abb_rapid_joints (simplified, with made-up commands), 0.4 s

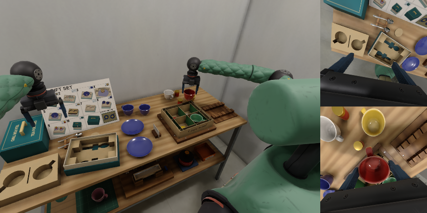R joints 96 58 -91 103 -87 92 -98, 778 -358 165, 1 0 -100, -61 -79 0, 83. L joints 119 66 -106 101 -77 97 -146, 735 474 295, 0 0 -100, 0 -100 0, 110. Torso joints 572. Base. Camera 46 355 755, 68 -43 -59, -52 -85 2
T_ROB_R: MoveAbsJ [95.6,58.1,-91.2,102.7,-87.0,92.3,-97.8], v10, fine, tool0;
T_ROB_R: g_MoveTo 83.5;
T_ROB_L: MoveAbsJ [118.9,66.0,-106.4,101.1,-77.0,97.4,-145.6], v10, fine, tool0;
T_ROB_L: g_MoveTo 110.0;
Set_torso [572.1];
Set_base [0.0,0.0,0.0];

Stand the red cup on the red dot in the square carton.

T_ROB_R: MoveAbsJ [95.4,55.5,-90.7,107.1,-86.6,92.1,-127.4], v200, fine, tool0;
T_ROB_R: g_MoveTo 73.6;
